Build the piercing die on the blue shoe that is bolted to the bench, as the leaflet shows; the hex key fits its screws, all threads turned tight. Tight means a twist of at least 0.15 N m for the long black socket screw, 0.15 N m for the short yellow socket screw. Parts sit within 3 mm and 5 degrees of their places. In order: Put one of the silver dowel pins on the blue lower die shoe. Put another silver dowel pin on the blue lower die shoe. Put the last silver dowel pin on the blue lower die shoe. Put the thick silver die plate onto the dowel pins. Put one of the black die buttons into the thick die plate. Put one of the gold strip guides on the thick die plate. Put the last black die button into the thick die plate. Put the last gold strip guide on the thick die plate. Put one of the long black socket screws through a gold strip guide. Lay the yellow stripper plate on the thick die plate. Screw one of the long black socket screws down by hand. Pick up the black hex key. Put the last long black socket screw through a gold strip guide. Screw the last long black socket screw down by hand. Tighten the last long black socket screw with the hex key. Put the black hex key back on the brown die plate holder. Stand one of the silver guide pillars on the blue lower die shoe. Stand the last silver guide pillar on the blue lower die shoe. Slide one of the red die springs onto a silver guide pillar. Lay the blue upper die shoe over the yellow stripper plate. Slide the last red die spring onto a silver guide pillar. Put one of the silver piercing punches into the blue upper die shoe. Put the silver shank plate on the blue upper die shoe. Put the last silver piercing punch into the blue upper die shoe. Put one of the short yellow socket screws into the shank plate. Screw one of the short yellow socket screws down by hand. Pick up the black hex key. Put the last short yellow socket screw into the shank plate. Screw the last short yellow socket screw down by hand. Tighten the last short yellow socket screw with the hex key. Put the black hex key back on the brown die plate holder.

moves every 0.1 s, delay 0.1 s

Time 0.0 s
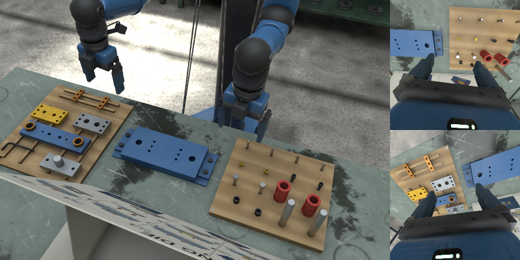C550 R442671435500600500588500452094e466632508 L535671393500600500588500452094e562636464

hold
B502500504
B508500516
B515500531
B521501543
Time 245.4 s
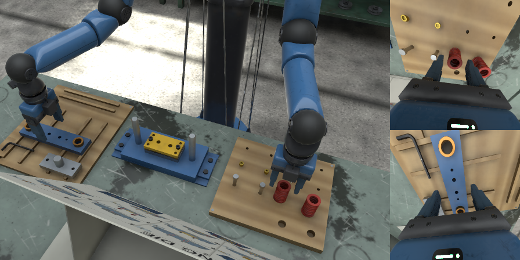C550 R397702420500600501535499594073e446638483 L565701371500600501594501466053e574638450

L500509500
L500502500
hold
L500500501500500500460
L500500501500500500460
L500500500500500500460
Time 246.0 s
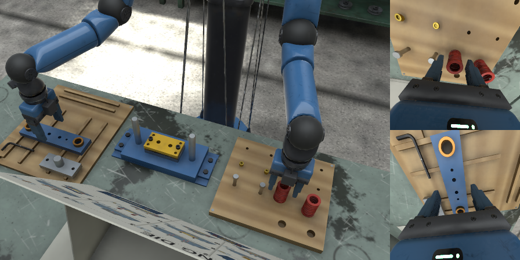C550 R397702420500600501535499594073e446638483 L565704371500600501594501466053e574638449

hold
L500500500500500500460
L500500500500500500464
hold
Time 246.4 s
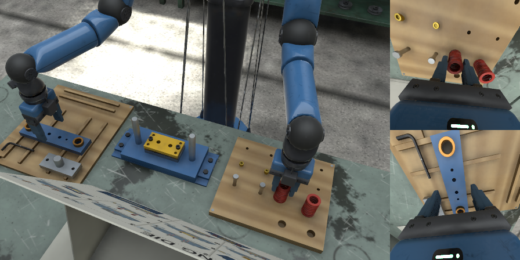C550 R397702420500600501535499594073e446638483 L565704371500600501594500466035e574638449

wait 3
L500501501
hold
hold
L500490500500500500500
L500479500
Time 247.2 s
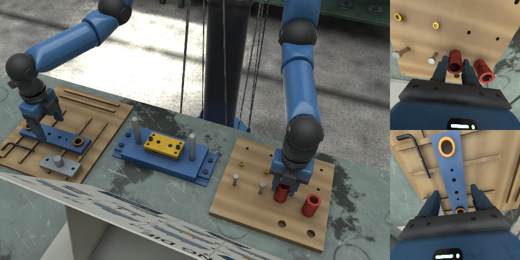C550 R397702420500600501535499594073e446638483 L565704371500600500594500466035e574638449

L499470500
L496467502
L487472507
L477480511
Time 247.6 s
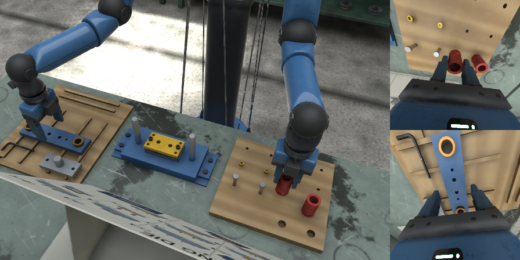C550 R397702420500600501535499594073e446638483 L564693371500600500594500466035e574638450

L467484515
L460485518
L457485520
L456484520
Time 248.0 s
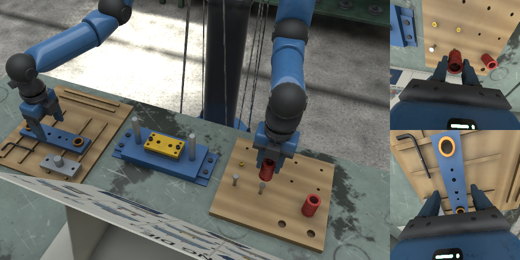C550 R397702420500600501535499594073e446638483 L550685377500600500594500466035e569640454

L456483520
L457484520
L457484520
L457484519
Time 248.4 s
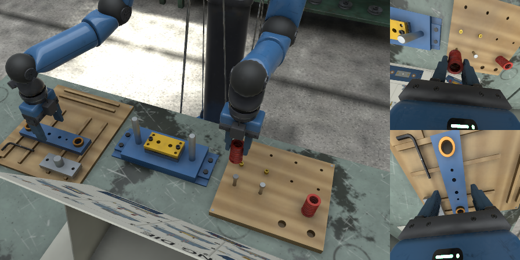C550 R397702420500600501535499594073e446638483 L531678386500600500594500466035e562640456

L456487519499501501500
L455490520
L455493521
L455497521501500500500
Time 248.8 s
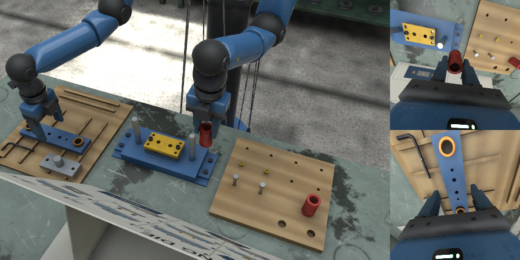C550 R397702420500600501535499594073e446638483 L511673395500600499594500465035e554638458

L455500521
L455500521501500500500
L455500521
L455500521
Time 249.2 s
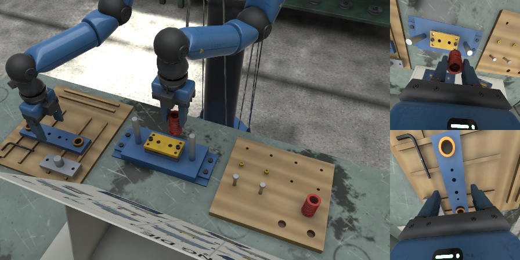C550 R397702420500600501535499594073e446638483 L490672404501600500594500465035e544635459

L456500520
L460500519
L468499515
L476499511
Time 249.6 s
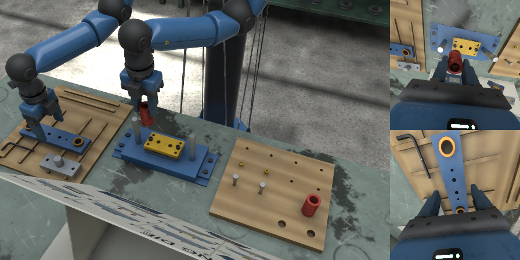C550 R397702420500600501535499594073e446638483 L471673413501600500594499465035e533629460

L485499507
L493500504
L497499502
L499499501
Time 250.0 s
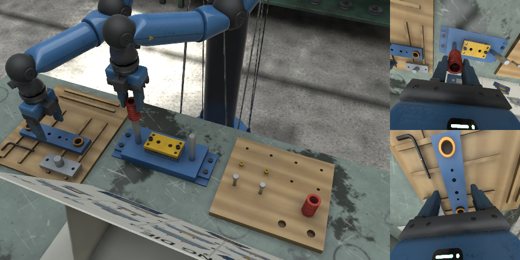C550 R397703420500600501535499594073e446638483 L463673416500600500594500465035e528626460

hold
hold
L500499500
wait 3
L501501501
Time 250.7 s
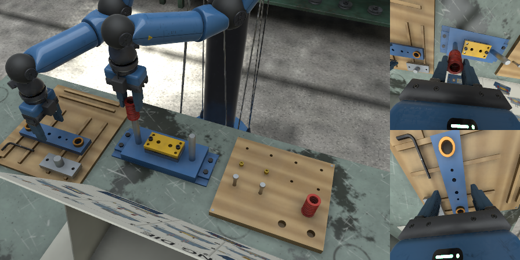C550 R397702420500600501535499594073e446638483 L463673416500600500594500465035e528626460

L501503501
L501504502
L500504501
L500504501
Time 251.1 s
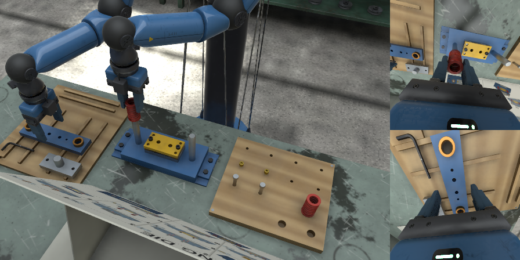C550 R397702420500600501535499594073e446638483 L463674417500600500594500465035e528626461

L500503500
L500503500
L500503500
L501504500
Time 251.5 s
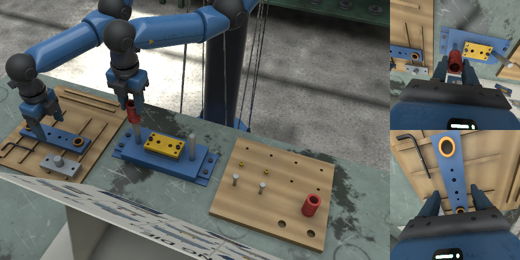C550 R397702420500600501535499594073e446638483 L463676417500600500594500465035e529627461

L501504500
L500504500
hold
hold
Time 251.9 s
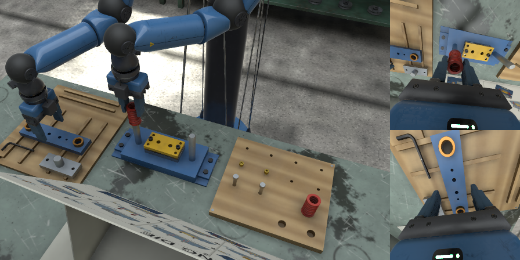C550 R397702420500600501535499594073e446638483 L463678416500600500594500465035e529627461

hold
hold
L500509501
L500521501
L501528500
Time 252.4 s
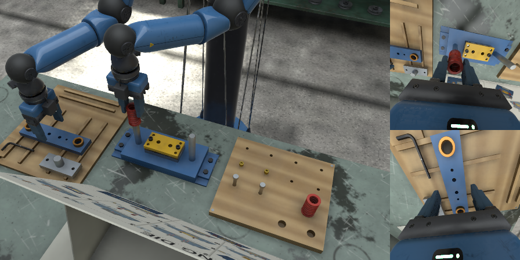C550 R397702420500600501535499594073e446638483 L463680417500600500594500465035e529627461

L501531499
L500532500
L500530500
L500523500
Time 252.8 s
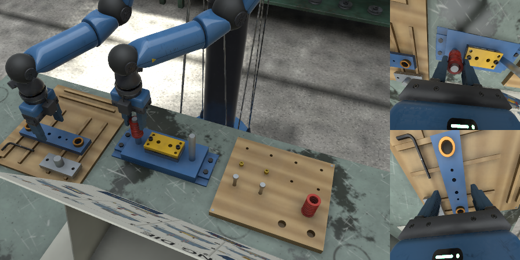C550 R397702420500600501535499594073e446638483 L463694416500600501594500465035e529627461

L500515500
L500507501
hold
hold
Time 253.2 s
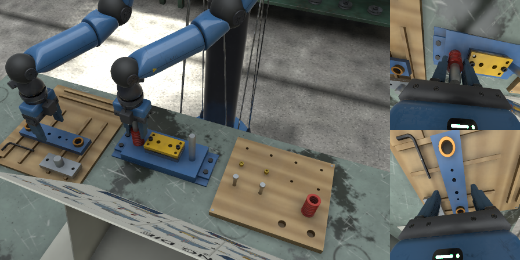C550 R397703420500600501535499594073e446638483 L463702416500600500594500465035e527625460

hold
R500507501499499500500 L500499500500500500511
R501514502
R501518502 L500498500
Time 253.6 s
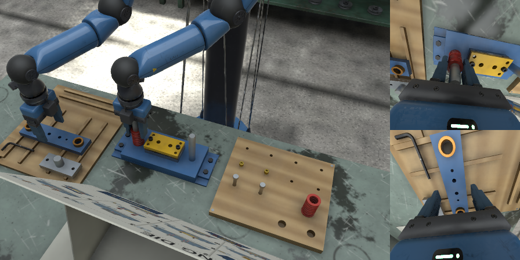C550 R397705421500600500535500594073e446638483 L463702416500600500594500465035e527625460

R500519500 L500496500
R500517500 L501488500
R500512500499500500460 L501478500
R500506500499500500460 L500468501
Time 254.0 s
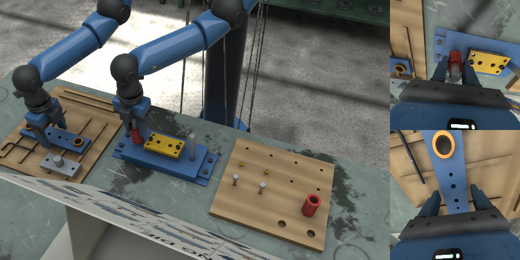C550 R397713421500600500534500594073e446638482 L463698416500600500594500465040e528626460

R500502501500500501460 L501464501500500500507
L505468499
R501501500500500500460 L511477495
R501500500500500500460 L520487490500500500500
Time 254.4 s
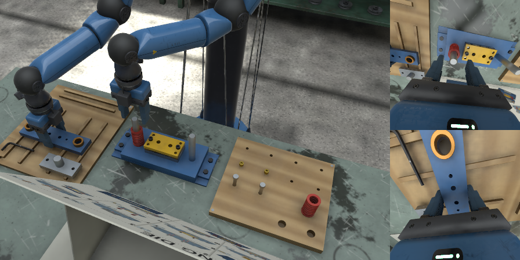C550 R397714421500600500534501594056e446638482 L464684416500600500594500465053e530628461

R501500500500500500490 L530495485499500500500
R501500500500500500490 L539499481499500500500
R501500500500500500490 L545499478499500500500
L547500477499500500500
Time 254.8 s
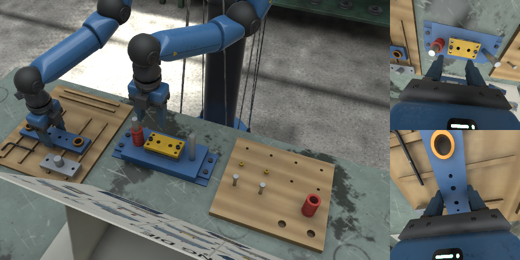C550 R397714421500600500534501594056e446638482 L479681409499600499594500465053e538633461

L546500478499500500500
L546499478499500500500
L546499477499500500500
L547501477499500500500
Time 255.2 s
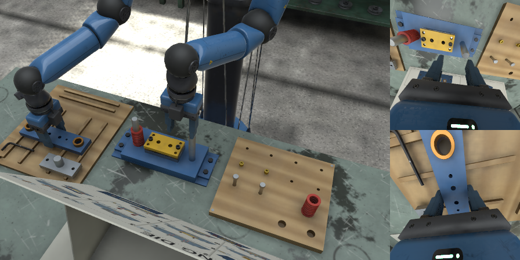C550 R397714421500600500534500594056e446638482 L500681399498600498594501465053e549638461

L547502478499500500500
L546505478499500500500
L545507478498500500500
L546509478
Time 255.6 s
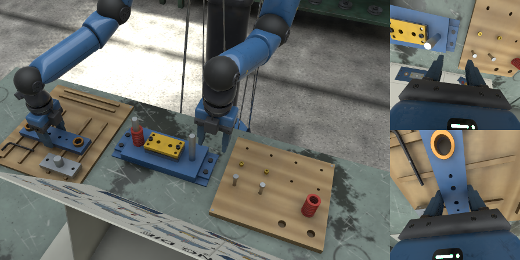C550 R397714421500600500535500594056e446638482 L521683389498600496594501465053e559641460

L546509478499500500500
L546509478499500500500
L546509478498500500500
L545509478
